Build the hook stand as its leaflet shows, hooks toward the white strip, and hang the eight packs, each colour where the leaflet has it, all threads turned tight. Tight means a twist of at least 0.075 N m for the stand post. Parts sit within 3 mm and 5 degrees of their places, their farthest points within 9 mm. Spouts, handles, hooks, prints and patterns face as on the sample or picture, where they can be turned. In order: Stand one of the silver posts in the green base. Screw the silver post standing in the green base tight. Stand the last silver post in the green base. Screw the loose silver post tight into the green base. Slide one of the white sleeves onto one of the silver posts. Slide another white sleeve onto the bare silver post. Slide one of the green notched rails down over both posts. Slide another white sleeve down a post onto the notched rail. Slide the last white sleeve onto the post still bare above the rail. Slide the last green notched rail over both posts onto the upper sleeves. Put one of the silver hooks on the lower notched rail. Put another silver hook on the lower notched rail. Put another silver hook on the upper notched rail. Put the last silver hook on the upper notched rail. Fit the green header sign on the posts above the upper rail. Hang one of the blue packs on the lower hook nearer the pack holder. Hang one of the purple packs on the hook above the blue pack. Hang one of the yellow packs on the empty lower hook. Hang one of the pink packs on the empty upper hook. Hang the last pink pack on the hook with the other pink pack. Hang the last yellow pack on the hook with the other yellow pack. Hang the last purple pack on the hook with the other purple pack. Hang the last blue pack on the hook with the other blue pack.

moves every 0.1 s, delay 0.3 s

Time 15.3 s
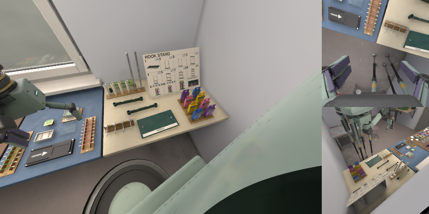C551 R421570288500600500583500555120e416541204

hold
B502502495
B508507481
B517513463
B524518448
B528521440
B528521438
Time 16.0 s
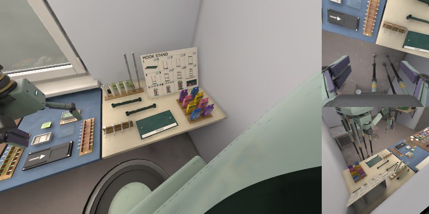C550 R421570288500600500583500555120e417541202

B525519445
B519514457
B511509474
hold
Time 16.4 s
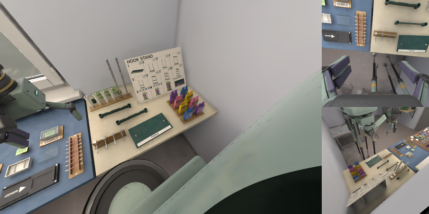C551 R421570288500600500583500555120e418541201

hold
hold
hold
hold
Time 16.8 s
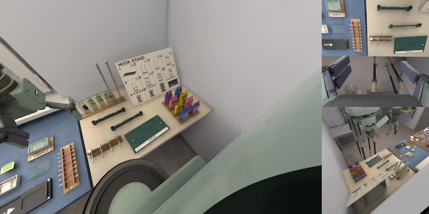C551 R421570288500600500583500555120e416541204

hold
R501502509500500500460
R501504520500500500460
R501506533500499500460
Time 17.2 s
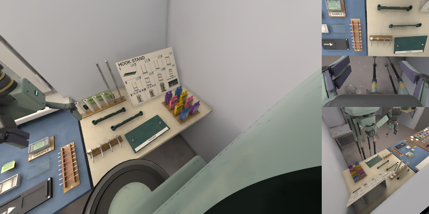C551 R421570288500600500583500555120e416541204

R502508542500499500460
R503509547500499500460e490487542
R504509550501499500460
R504509553501499501460
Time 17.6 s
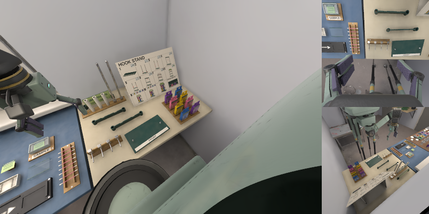C551 R421572298500600500583500556104e414539211

R504510553501499501460e488503551
R504510552501499500460e487512554
R504511551501499500467
R504510551
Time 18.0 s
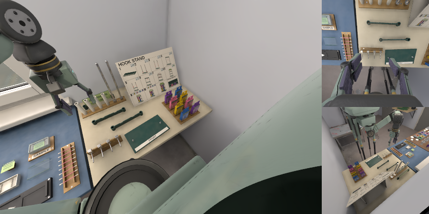C551 R423576320500600499582500557068e409534230

R504510553501499501500
R504510552
R502510552501499500500
R500509550501499500500
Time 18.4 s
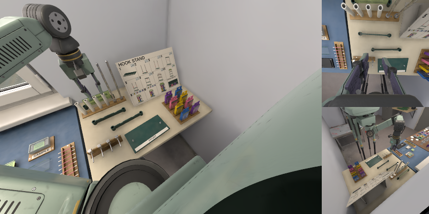C551 R425580341500600499581500558032e406538252

R497509548501499500500
R493506539501499501500
R491503528501499501500
R492501517
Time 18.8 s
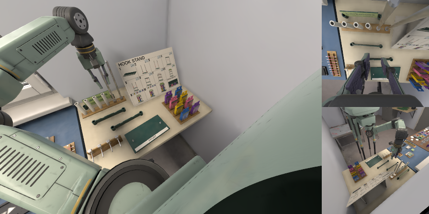C551 R425584363501600499581500559030e410540274

R494500508
R497500503
hold
hold
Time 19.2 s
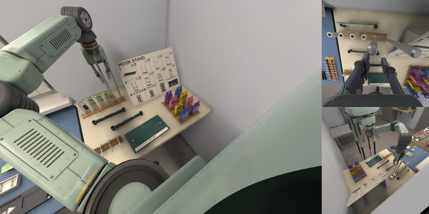C551 R422586374500600499580500560030e414542285

hold
hold
R495501505
R490501511500500500496
R488501515
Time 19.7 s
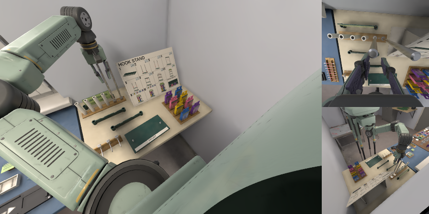C551 R422586374500600500580500560030e414542286

R487501516
R488500515
R490500513
R495500508501500500500
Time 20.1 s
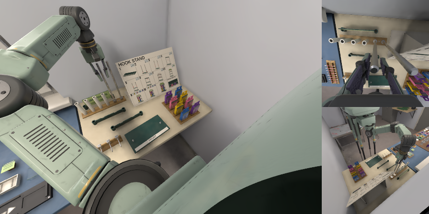C551 R418586379500600500580500560026e415543289

hold
hold
R500500500500500500474
R500500500
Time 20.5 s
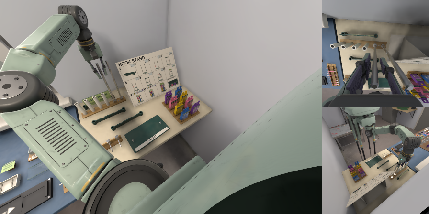C551 R414586383500600500580500560026e418545295

hold
hold
hold
hold
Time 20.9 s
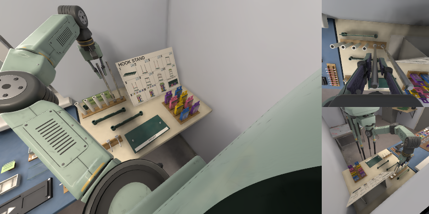C551 R415586383500600500580500560017e418545295

hold
hold
hold
hold
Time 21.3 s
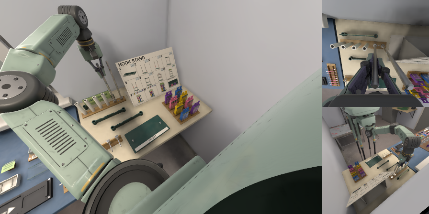C551 R415586383500600500580500560010e418545295

R500490500
R500481499500499500500
R502478496500496500500
R504483492501491501500
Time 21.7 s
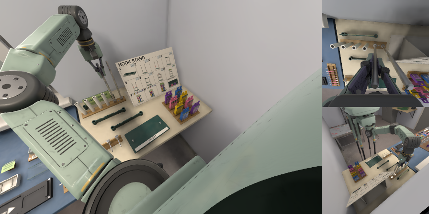C551 R415586383500600500580500560009e418545295

R508487487501486501500
R513489482501483501500
R517492480500481500500
R519494481500480500500e497486480
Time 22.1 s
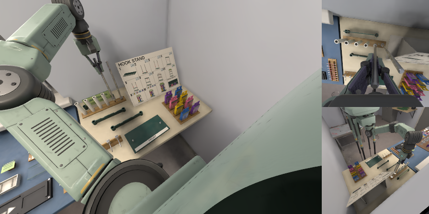C551 R416578381499600501574500567009e419541294

R521497484500481500500e497490484
R522498485500481501500e495499489
R522499486500481501500e495501491
R522500486500480500500e498497492
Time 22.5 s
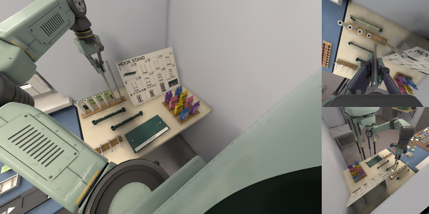C551 R423575373498600502553500585009e417536285

R523500487500480500500e497501495
R523500488500480500500e497504498
R523501489500481500500
R523501490500481500500
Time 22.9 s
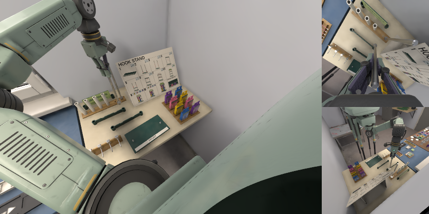C551 R433575367496600502527500596009e415534280

R523501490499481500500e500501501
R522501490499481500500e498506504
R523502490500480500500e500500501
R522501490500480500500e503493499
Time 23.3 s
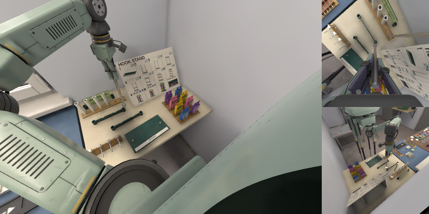C551 R442575362495600501499499600009e415534279

R523501490500480500500e501501503
R523501491500481499500e500504505
R522502491500481499500e502499503
R521501491499480500500e502500504
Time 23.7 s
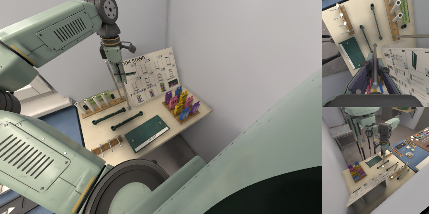C551 R452576358495600499470499595009e415534279

R522500491500480500500e501504507
R522500491500481499500e502501505
R521500491500481499500
R521501491500481500500e503497503
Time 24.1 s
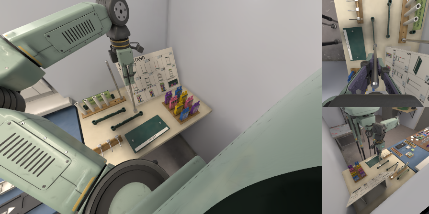C551 R461577354496600497444500583009e416534281

R522501491500480500500e502503507
R521500491500480499500e502502505
R520500491500480499500e501504507
R520499491501481500500e502503507
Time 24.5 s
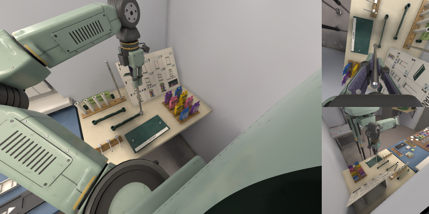C551 R471577350497600497423500564009e417534283

R521500491501481500500
R521500491500480499500e504498504
R520499491500480499500e502502507
R519500491501481499500e503500506
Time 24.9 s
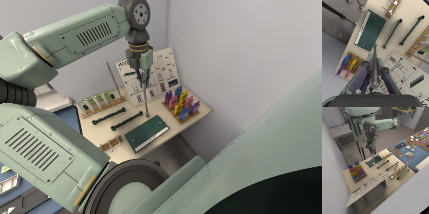C551 R479577346498600497408499540009e417535285

R519500490501481500500e503502507
R520500489501481500500e504501507
R518501490501481500500e504500506
R517502491501481500500e503503508
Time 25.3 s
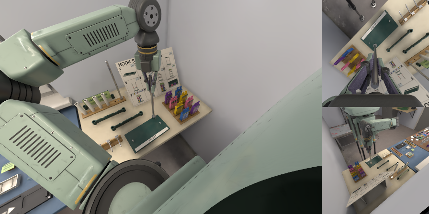C551 R488577342500600498401500512009e419534287

R514504492500484500500e503504508
R509506495500488500500
R504506498500493500500
R501506499
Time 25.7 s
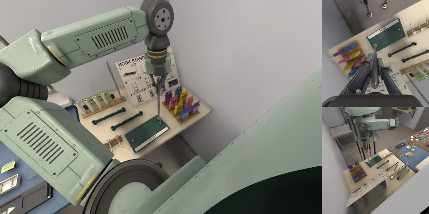C551 R496578338500600500401500484009e421535291

hold
hold
hold
hold
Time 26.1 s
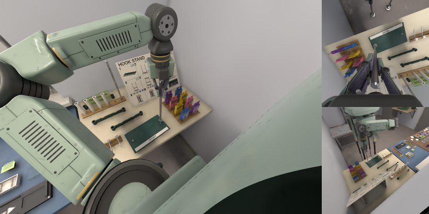C551 R497580337500600500403500476009e421535291

hold
R500501500
R499503500
R499505501
R499505501501500499500
R499505501
R499505500
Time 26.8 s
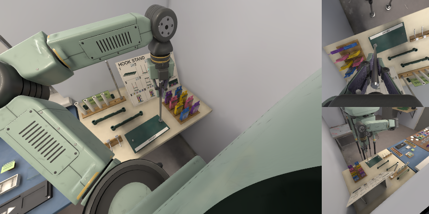C551 R497581337500600500403500476009e421535291

R500506500
R500506500
R500504500
R500500500
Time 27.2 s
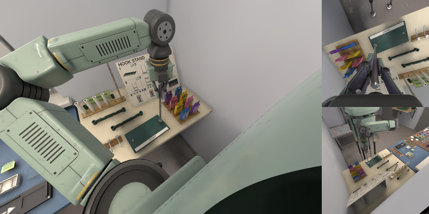C551 R497583338501600500403501476009e420537291

hold
hold
hold
hold
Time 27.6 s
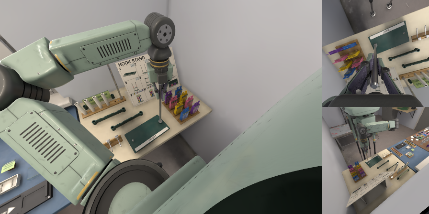C551 R497584338501600501403501476009e420537291

hold
R500500500500522500500
R500500500500545500500
R500500501500554500500
R500500501500555500500e500518512
R500500500500555500500e501511508
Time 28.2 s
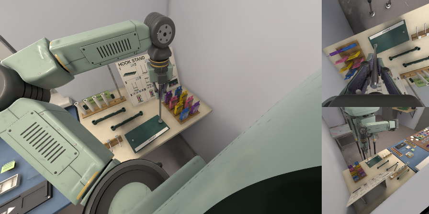C551 R497584337501600501401501488009e419539292

R500500500500555500500e501502502
R500500500500556500500e502501502
R500500500500555500500e501500501
R500500500500555501500e501499501
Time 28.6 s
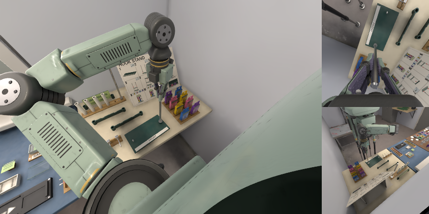C551 R497585338501600500422500563009e419547297

R500500500500555501500e501501502
R500500500500556500500e501499500
R500500500500556500500e500496498
R500500500500555500500e500499500
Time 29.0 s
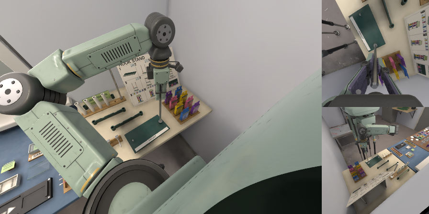C551 R497584338500600500492500600009e419547298

R500500500500556500500e500498499
R500500500500556500500e500500500
R500500499500556500500e500500500
R500500499500555500500e500500500
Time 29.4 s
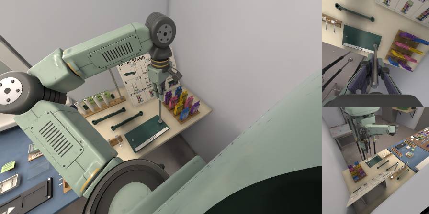C551 R497584338500600500567500574009e420547298

R500500500500555500500e499503501
R500500500500556500500e499500499
R499500500500553500500e500504502
R499500500500533500500
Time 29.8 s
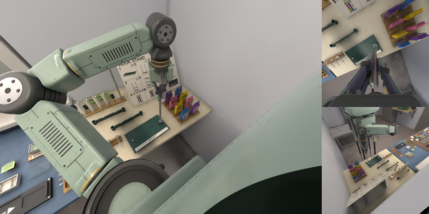C551 R497584337500600500600500502009e420546298

R500500500500513500500
hold
hold
R500500500500500500510
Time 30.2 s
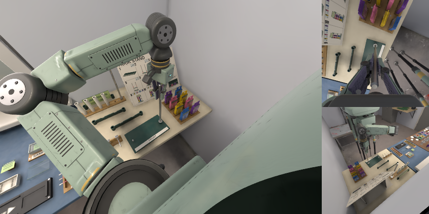C551 R497584337500600500578500438009e419548299

R500500500500496499509
R500500500500478499500
R500500500500459500500
R500500500500450500500e502473485
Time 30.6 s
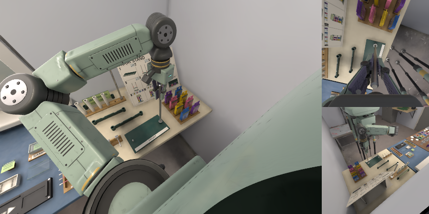C551 R497585337500600500577500436010e420549299

R500500501500448500500
R500500501500447500500e501488493
R500500500500446500500e500500499
R500500500500448499500e501499499
